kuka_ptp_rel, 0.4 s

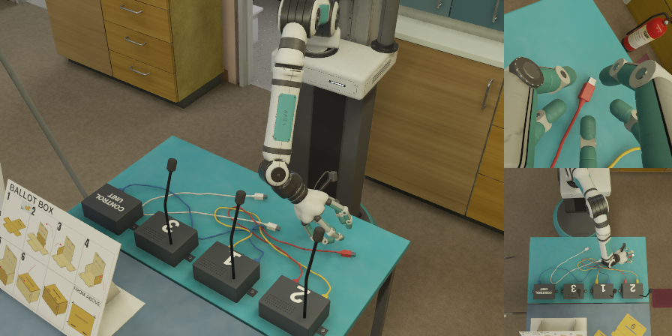R joints -17 59 89 -119 -56 147, 541 340 856, -25 68 -69, 97 14 -22, 48, tips 0 -32 147, 30 -10 147, 19 26 146, -19 26 147, -31 -10 147. Torso joints 741. Base. Camera 1689 801 2053, -65 -42 -63, -54 84 -1

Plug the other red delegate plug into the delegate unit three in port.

PTP_REL {A1 -0.72, A2 1.53, A3 -1.94, A4 -2.18, A5 -1.07, A6 0.12}
GRIP(48.1)
